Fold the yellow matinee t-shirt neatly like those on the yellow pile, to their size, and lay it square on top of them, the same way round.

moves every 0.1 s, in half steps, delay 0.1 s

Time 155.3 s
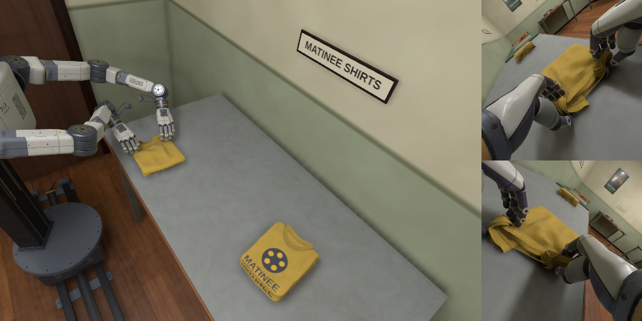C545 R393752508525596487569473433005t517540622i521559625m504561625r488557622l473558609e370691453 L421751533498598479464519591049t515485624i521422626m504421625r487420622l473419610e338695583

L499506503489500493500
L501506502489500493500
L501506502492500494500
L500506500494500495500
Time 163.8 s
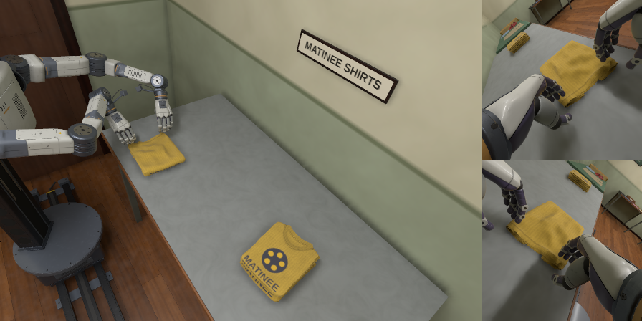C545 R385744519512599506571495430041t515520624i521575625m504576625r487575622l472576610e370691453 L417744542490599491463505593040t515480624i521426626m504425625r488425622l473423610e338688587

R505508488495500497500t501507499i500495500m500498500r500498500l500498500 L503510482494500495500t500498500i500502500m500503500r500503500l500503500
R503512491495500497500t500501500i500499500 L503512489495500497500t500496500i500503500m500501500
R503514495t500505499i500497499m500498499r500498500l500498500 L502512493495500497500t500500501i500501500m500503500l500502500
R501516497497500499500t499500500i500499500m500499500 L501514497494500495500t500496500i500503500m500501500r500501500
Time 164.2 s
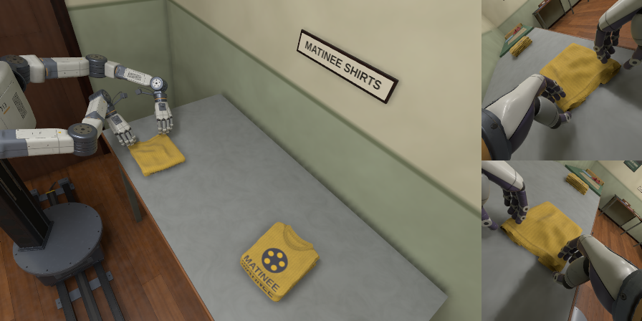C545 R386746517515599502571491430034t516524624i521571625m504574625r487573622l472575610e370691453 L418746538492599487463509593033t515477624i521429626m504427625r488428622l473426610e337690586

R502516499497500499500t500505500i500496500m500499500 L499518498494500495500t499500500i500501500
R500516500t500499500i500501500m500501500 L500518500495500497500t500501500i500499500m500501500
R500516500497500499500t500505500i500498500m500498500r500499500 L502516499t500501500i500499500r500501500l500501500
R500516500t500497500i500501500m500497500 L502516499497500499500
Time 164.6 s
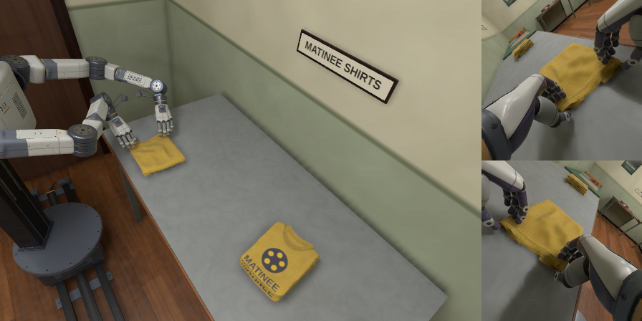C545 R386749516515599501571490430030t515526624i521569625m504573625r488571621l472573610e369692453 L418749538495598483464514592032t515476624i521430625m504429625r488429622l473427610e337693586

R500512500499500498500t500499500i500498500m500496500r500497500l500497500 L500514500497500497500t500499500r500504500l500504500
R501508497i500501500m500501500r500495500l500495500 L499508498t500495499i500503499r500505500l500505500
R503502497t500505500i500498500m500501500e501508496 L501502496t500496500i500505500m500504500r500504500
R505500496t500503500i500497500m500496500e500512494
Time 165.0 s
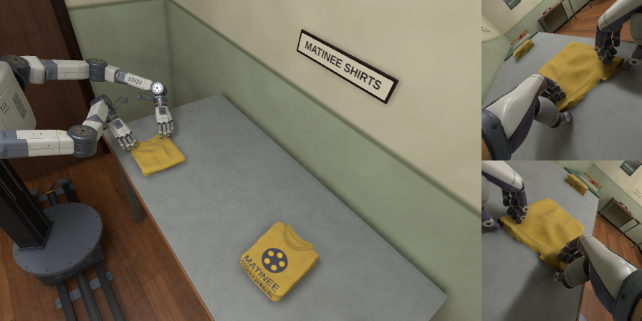C545 R386751516516599500571488430029t515526624i521569625m504571625r488567621l472570610e368694453 L418752538496598482464515592029t515474624i521431625m504430625r488433622l472431610e336695585

R505500496i500496500m500496500r500497500l500497500e499512496 L503500495t500497500i500503500m500504500r500503500l500503500
R505500496t500502500i500496500m500496500e501506496 L503500495t500499500i500501500r500503500l500503500
R503500497i500496500m500496500r500496500l500496500 L503500495t500496499i500502500m500501500r500504500l500504500
R503500497t500503500i500496500 L501500496t501491498i500505499m500501500r500503500
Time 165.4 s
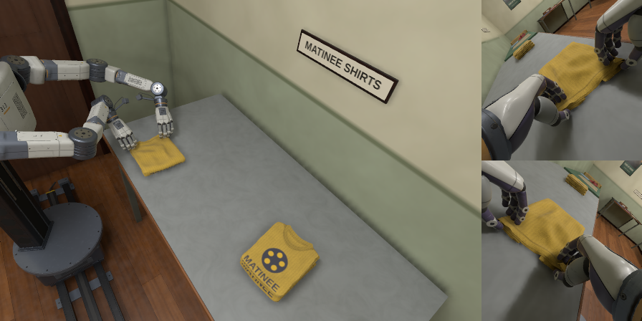C545 R387751515516599500571488430021t515529624i521564625m504567625r488564621l472566610e369695452 L419751536496598482464515592022t515471624i521435625m504434625r488436622l472435610e337695585

R503498497i500496500m500496500r500496500l500496500 L501498496t501486496i500508498m500503499l500502500e504490501
R505500496t500503500i500496500m500496500 L503500495r500502500l500502500e504492499
R505500496m500496500 L503498497r500502500
Rt500503500m500496500 Lt500497499i500503499m500502500r500502500l500502500
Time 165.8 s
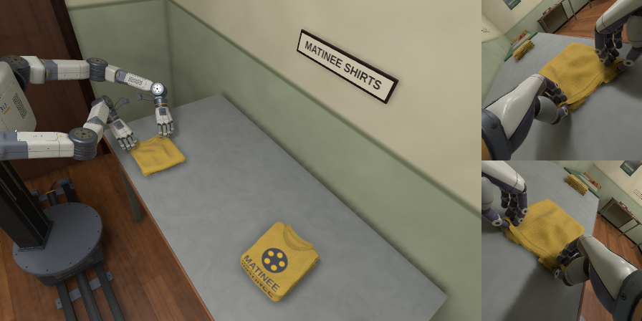C545 R388751515516599500571488430013t515532624i521560625m504562625r488560621l472562610e369695451 L419751535496598482464515592004t516459621i521442624m504437624r488439622l472438610e337694585

Rt500504499i500498499m500499500r500496500l501495500
Rt500509497i500495498m500499499r500495500 L500500500t500497500r500501500
R499500498t501512496i500492498m500498499l500495499 L499500498m500501500r500501500l500501500
Li499503500m500501500l500501500
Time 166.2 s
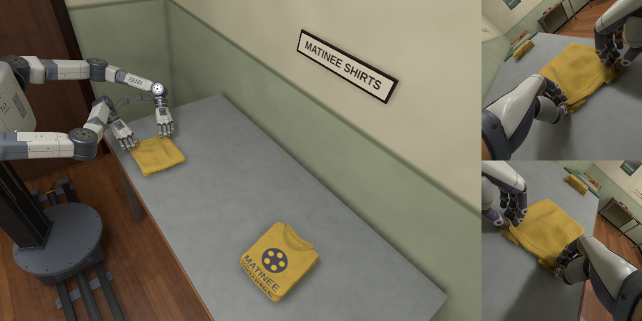C545 R388751514516599500571488430004t516539622i521556624m504559624r488556621l473558610e369695451 L419751535496598482464515592003t516458621i521442624m504439624r488441622l472439610e337694585

Lt500496499i499504500m500502500r500502500l500502500
Rt501507498m500498500r500499500
Rl500499500 Lt500495499i500505499m500502500r500502500l500502500
Ri499495498m500498499r500499500 Lt500495498r500502500l500502500
Rt501508497m500497499r500499500 L502500499t500494498i500506498m500502500r500502500
Rr500499500 Lm500502500r500502500l500502500
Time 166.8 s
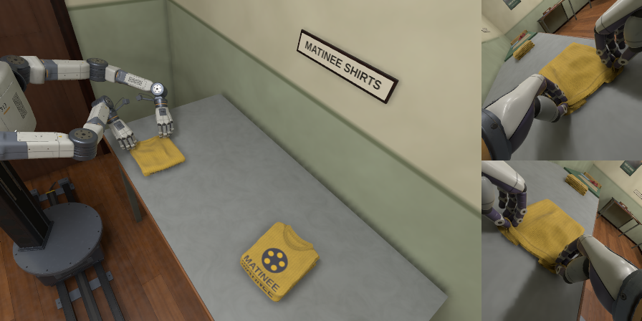C545 R388751514516599500571488430001t516540622i521555625m504558624r488554621l472555609e369695451 L419751535496598482464515592001t516458622i521443625m504441624r488444622l472442610e337694585

Ri500494498
Lt500493498m500502499
Lr500501500
Rl500499500 Li500507498
Rr500499500 Ll500501500
hold
R500494500 L500496500m500502500r500501500
R502488499 L500488500t500493497
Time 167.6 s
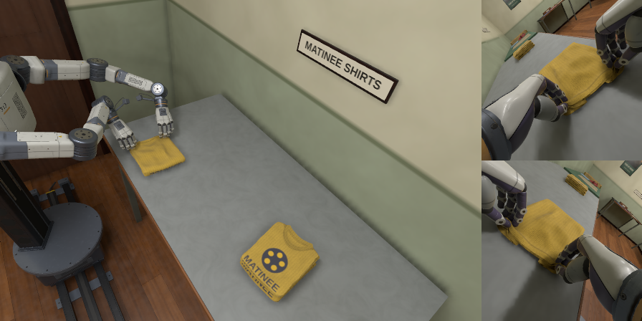C545 R388751514516599500571488430001t516540622i521555625m504557624r488552621l472554609e369695451 L419751535496598482464515592000t516457622i521443625m504443624r488446622l472445610e338694585

R502482499e506482500 L500480500
R501478497e509472501 L499478498t500492497
R501476497e510470499 L501478497
R503478497e508476500 L503478497
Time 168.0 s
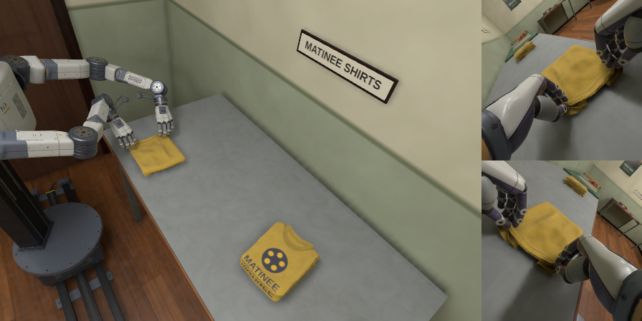C545 R388747514517599500571488430000t516540622i521555625m504557624r488552621l472554609e371690451 L419747535496598482464515592000t516457622i521443625m504444624r488447622l472445610e338692585

R503482497e508480498 L503480497l500501500
R505484494e507482496 L505484494
R504490492 L504492492
R506496492 L505496490
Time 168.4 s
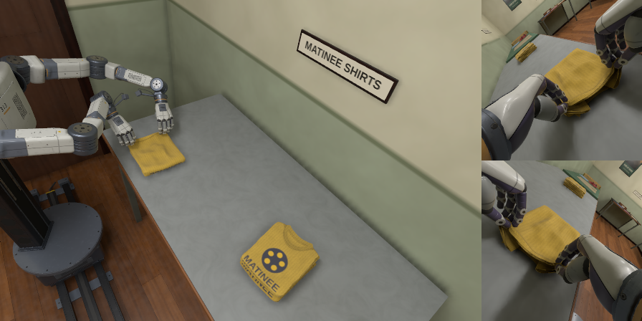C545 R389743513517599500571488430000t516540622i521555625m504557624r488552621l472554609e372687450 L420743534496598482464515592000t516457622i521443625m504444624r488447622l472446610e338690585

R509500489 L507500487
R510502486 L510500484
R510502484 L512502484
R510502484 L510502484
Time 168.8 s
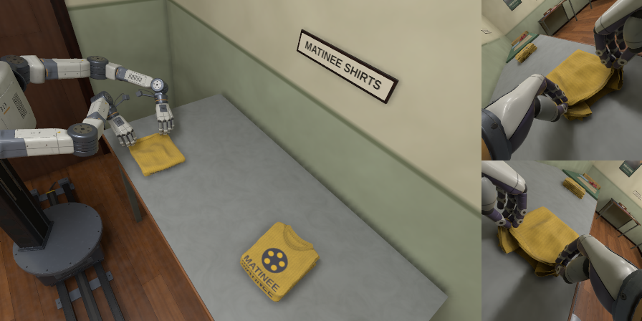C545 R391743511516599500571488430000t516540622i521555625m504557624r488552621l472554609e374687447 L421743531496598482464515592000t516457622i521443625m504444624r488447622l472446609e340691583

R508504487 L507504489
R508506491 L506506492
R505510494 L506510494
R505514494 L505514494
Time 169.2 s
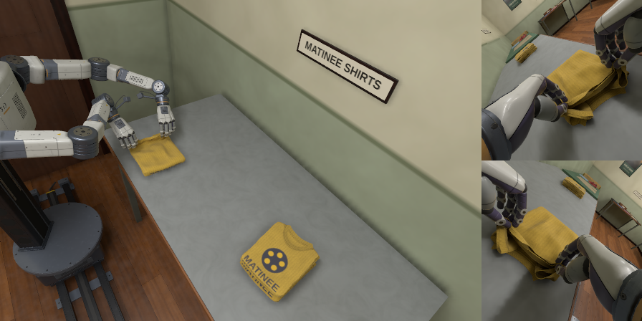C545 R392744508516599500571488430000t516540622i521555625m504557624r488552621l472554609e374687445 L423744529496598482464515592000t515457622i521443625m504444624r488447622l472446609e342692581

R505516494e498520492 L505516494
R503516495e496526493 L503518495
R501516496e496522495 L501516497
R501514497 L501514497
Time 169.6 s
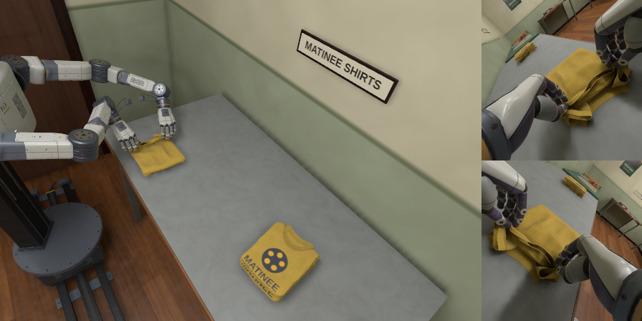C545 R393748507516599500571488430000t516541622i521555625m504557624r488552621l472554609e374691444 L424748528496598482464515592000t515457622i521443625m504444624r488447622l472446609e342693580

R502510499 L502510499
hold
hold
hold
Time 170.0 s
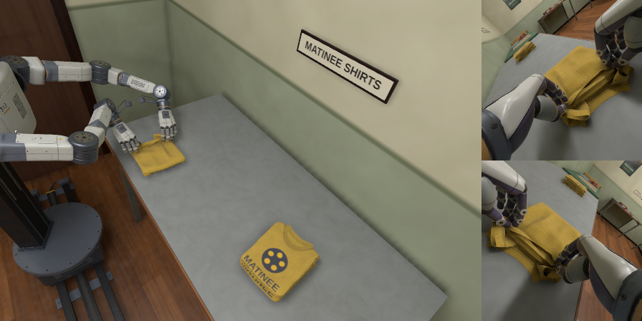C545 R393749507516599500571488430000t516541622i521555625m504557624r488552621l472554609e373692444 L424749527496598482464515592000t515457622i521443625m504444624r488447622l472446609e343694579

R499500503 L497500503
R498500507 L495500506
R495502510 L494502508
R495502510 L492504509
R495502510 L492504509
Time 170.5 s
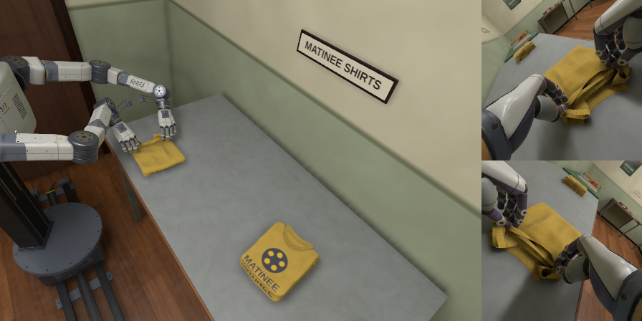C545 R392749508516599500571488430000t516541622i521555625m504557624r488552621l472554609e373692445 L423749529496598482464515592000t515457622i521443625m504444624r488447622l472446609e341694581

R495502510 L492502509r500501500
R495502510 L492502509
R496502508 L494502506i499507498
R495502506503500501500t500504499i499497499m500499500r500503500l500502501 L495502506503500503500t501497499i499505499m501500500r500498500l500498500
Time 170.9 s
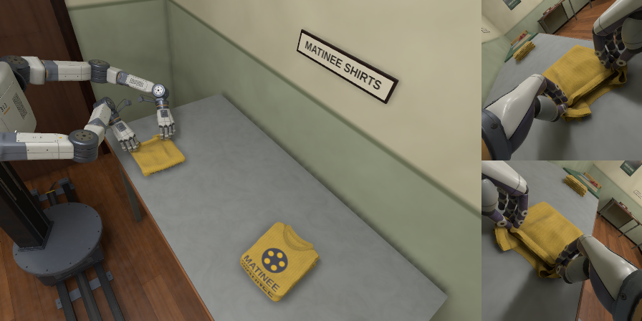C545 R391750510516599500571488430000t516541622i521555625m504557624r488552621l472554609e372693447 L421750531496598482464515592000t515457622i521443625m504444624r488448622l472446609e340694582

R495504506505500503500t500495501i500504500m500504500r500509501l500508501 L498504507508500506500t500506501i500498500m500496501r500492500l501494500
R497502503506500505500t499489502i500509501m500507501r500508500l500511500 L499502504510500505500t500512502i500493500m500492501r500489500l500489500
R497500503506500505500t500489502i500509501r500509500 L499500504508500506500t500512502m499494501l501493500
R497500503506500505500t500489502i500509501m500507501r500509500l501508500 L499498504509500508500t500512501i500491500m500493500r500491500l500490500
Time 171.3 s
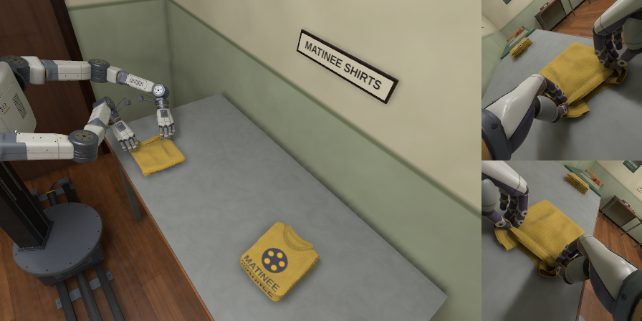C545 R391750511514599503571492430012t515534624i521560625m504562625r488559622l472563609e372693446 L421750532493599487463510593011t515465624i521440625m504439625r488439622l472438610e341693582

R497500503508500504500l501506500 L499498504509500508500t500507500i500495500
R497500503t500494500i500505500m500505500r500507500l500507500 L499500504t500506500i500494500m500494500r500493500l500492500
R495500504l500504500 L497500505t500505500i500495500m500495500r500495500l500495500
R494500506t500495500i500505500m500505500r500505500l500505500 L497500505t500505500i500495500m500494500r500495500l500495500
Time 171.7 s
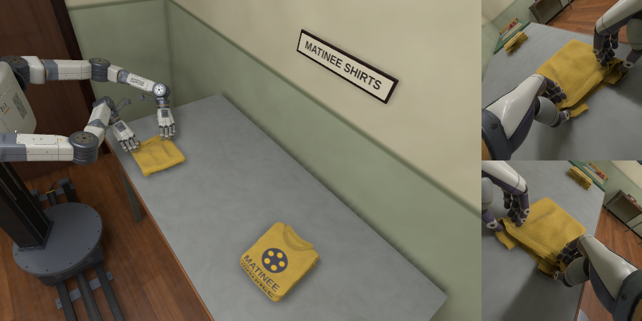C545 R390750512512599507571496430028t515525625i521568626m504568625r488569622l472571609e372694445 L420750533489599492463504593027t515474624i521432625m504432625r488431622l473429610e342691581

R495500506m500504500 L497500505t500505500i500495500m500495500r500495500l500495500
R497500503t500495500i500506500m500506500r500505500l500505500 L497500505t500505500i500496500m500495500r500495500l500495500
R497500503m500504500 L497500505i500497500e497492505
R497502503496500499500 L497502505497500497500
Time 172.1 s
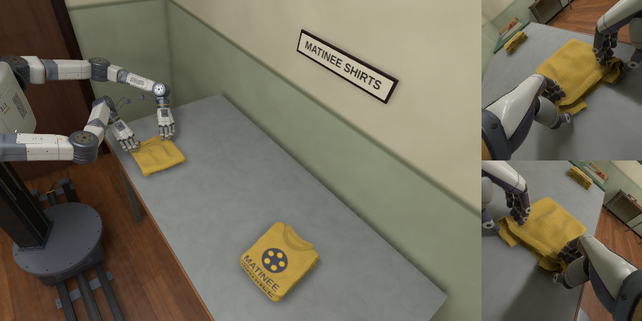C545 R389750513512599507571496430038t515520625i521573626m504574625r488574622l473576609e372694446 L420750534489599491463504593039t515480624i521426625m504426625r488425622l473423610e342691582

R499504503492500496500 L499504504494500495500
R499506503489500493500 L499508503489500493500
R499506503489500491500 L501506502487500492500
R499508503487500492500e489492524 L499508503487500492500
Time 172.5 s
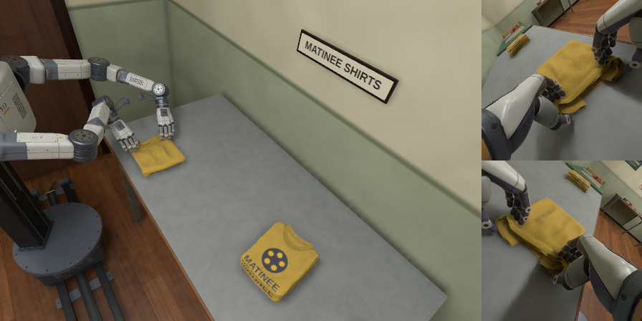C545 R388751513516599501571490430041t515519625i521575626m504575625r488576622l472577609e370694450 L420751535493599486464511593042t515481624i521425625m504425625r488424622l473422610e339693583

R499508503487500492500e489488526 L499506503489500491500
R498506501487500493500e491488524 L499506503489500493500
R498506501490500495500 L499506503492500494500
L500504500495500497500
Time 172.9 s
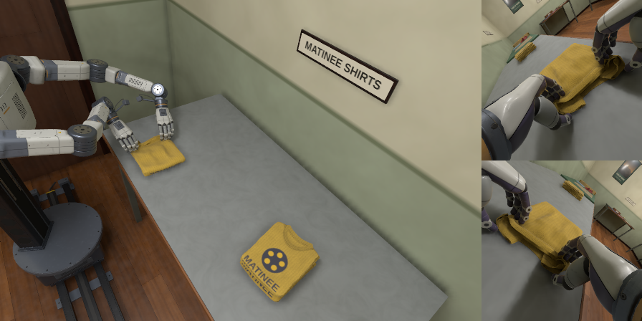C545 R388752513521598493570480431041t516519624i521575626m504575625r488576622l472577609e368692455 L420752535498598478464520591042t515481624i521425625m504425625r488424622l473422610e337696584

Rt499499500 L500504500497500499500
L502504499
hold
Rt499500500i500498500r500496500l500496500 Lt500499500r500503500l500503500
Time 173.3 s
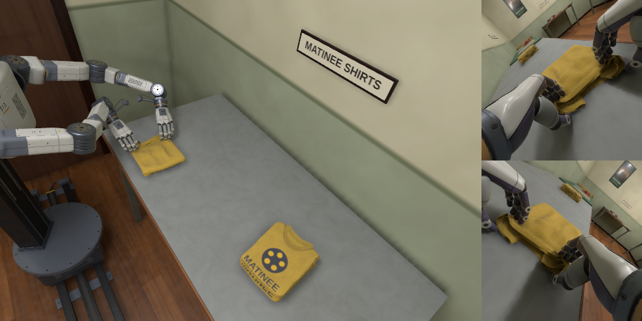C545 R388752513522597492570478432041t516519624i521575626m504575625r488576622l472577609e368692456 L420752535500597476465522591041t515481624i521425625m504425625r488424622l473422610e336696585

R503506497497500499500t500506499i500496499m500498499r500494500l500494500 L501504497497500499500t500494500i500502500m500501500r500505500l500506500
Rt500511498i500493498m500497499 L501504496495500497500t501488499i500505500m500502500r500505500
R505506496497500499500t500515497i500492498m500496499e501494502 L503504495495500497500t501485497i500507499m500503499
R505504496497500499500t500511498i500494499m500497500r500498500l500498500e501492504 L503502495495500497500t501488498i500507499m500504500r500503500l500502500
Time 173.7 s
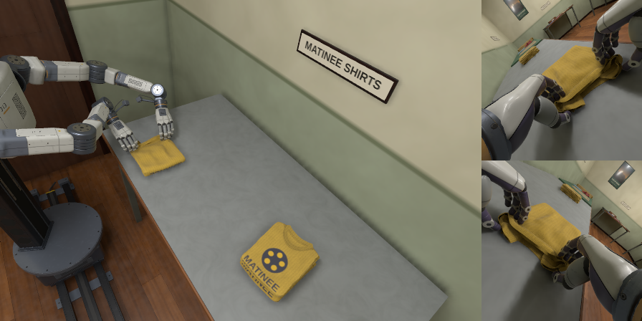C545 R389752513522597490570477432027t516529622i521569624m504572624r488570622l472572609e368692456 L420752534501597474465525590028t516471623i521429625m504427625r488429622l473428610e336697585

R503502497497500497500t500507499i500495500m500497500r500497500l500498500 L501500497495500497500t500492498i500506499m500505500r500504500l500503500
R501502497t500504500i500496500m500497500r500496500l500497500 L499500498494500495500t500495499i500505499r500504500l500504500
R504502499t500504500i500496500m500497500r500496500l500496500 L501502497494500495500t500496499i500504499m500504499r500504500l500504500
R503502497497500499500t500504499i500496499m500497500r500497500l500496500 L501502496495500497500t500496500i500504500m500503500r500503500l500504500
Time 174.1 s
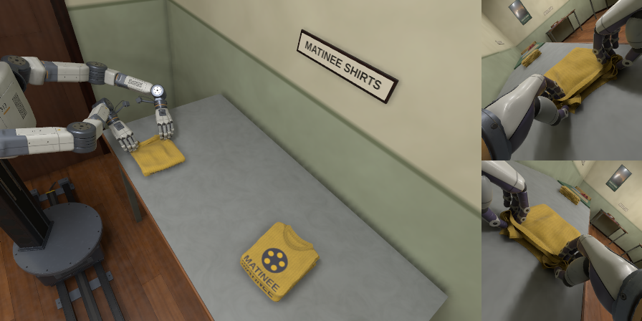C545 R389752512524596489569475432016t516536622i521565624m504568624r488566622l472568609e368691456 L420752533504595470466529589014t516463621i521436624m504432624r488434622l472432610e335699585

R503502497t500504499i500495499m500496500r500497500l500496500 L501502497495500497500t500497500m500503500r500503500
R504502499497500499500t500504499r500497500 L501502497495500497500t500497500i500503500m500503500r500503500l500503500
R503502497l500498500 L501502497495500497500t500496499i500504499m500504499r500504500l500503500
R503504497497500499500i500497500m500498500r500498500l500498500e501492502 L503502495497500497500l500503500
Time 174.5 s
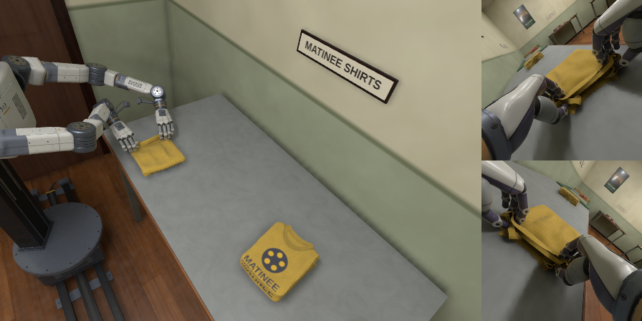C545 R390752512525596487569473433010t516539621i521562624m504565624r488563622l472564609e368691457 L420752533505594467466533588008t516460621i521439624m504435624r488437622l472436610e334700584

R503504497t500503499i500496500m500498500r500498500 L503502495497500497500m500503500r500503500
R504502499497500499500t500503499m500498500r500498500l500498500 L501502496494500495500t500497499i499503500l500502500
R504504499t501504499i500497499m500498500r500498500 L501502497494500495500m500502500
R504504499497498499500r500498500l500498500 L502502499495500497500t500496499i500504499m500502500r500501500
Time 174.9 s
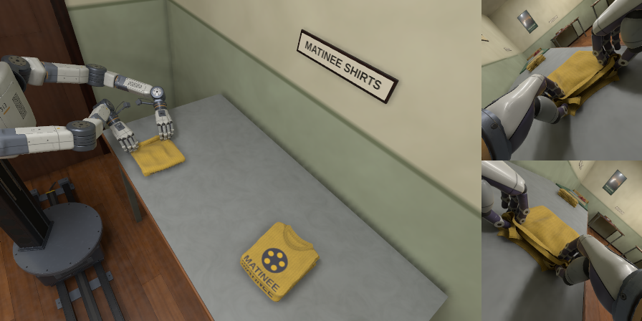C545 R391753511526595485569471433006t516539621i521559624m504562624r488560622l472562609e367690457 L421752532508593464467537587006t516459621i520440624m504438624r488440622l472438610e334702584

Ri499497499 Lt500495499i500504499m500502500r500502500l500502500
R502504499500500500500 Li500504499
Rm500499500 Li500504499m500502500
Rr500499500 Lt500494498i500505498m500503499r500501500l500501500
Rt501504499 Lr500501500
